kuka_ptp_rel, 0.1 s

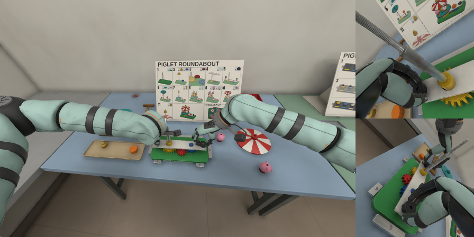R joints 88 44 -64 88 120 -71 -12, 548 -5 56, 0 0 -100, 1 100 0, 24, tips 13 20 104, 20 56 105, 5 57 105. L joints 101 64 -88 122 90 -107 147, 533 183 56, -1 1 -100, -88 -48 0, 21, tips 13 -23 105, 20 -57 105, 6 -57 105. Torso joints 136. Base. Head 11 26. Camera 230 17 468, 73 17 -67, 18 -98 -5

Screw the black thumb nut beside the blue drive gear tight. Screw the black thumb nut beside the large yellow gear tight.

R: PTP_REL {A1 1.19, A2 1.60, A3 -2.58, A4 3.90, A5 -8.61, A6 3.54, A7 14.00}
R: GRIP(6.7)
L: PTP_REL {A1 -2.82, A2 3.35, A3 2.22, A4 0.75, A5 -5.09, A6 10.38, A7 -16.24}
L: GRIP(5.2)
